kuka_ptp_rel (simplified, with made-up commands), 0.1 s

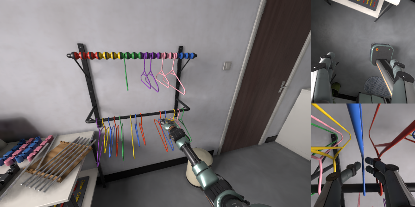R joints 26 27 78 1 -27 -66, 753 -495 167, 94 -28 -17, 29 96 0, 9, tips 0 -13 146, 12 12 147, -12 13 147. L joints 16 124 119 -53 90 -66, 349 400 353, 0 0 -100, 0 -100 0, 126, tips 0 75 145, 12 -74 147, -12 -74 147. Torso joints 595. Base. Head -30 23. Camera 133 -46 642, 80 -46 -39, -50 -87 0

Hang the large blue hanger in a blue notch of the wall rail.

R: PTP_REL {A1 0.23, A2 -0.06, A3 -0.31, A4 0.09, A5 0.12, A6 -0.19}
R: GRIP(0.0)
R: SET_thumb({thumb_x 0.0, thumb_y 1.8, thumb_z 0.0})
R: SET_index({index_x 0.0, index_y -1.8, index_z 0.0})
R: SET_middle({middle_x 0.0, middle_y -1.7, middle_z 0.0})
L: PTP_REL {A1 0.10, A2 -0.10, A3 0.04, A4 -0.05, A5 0.09, A6 0.06}
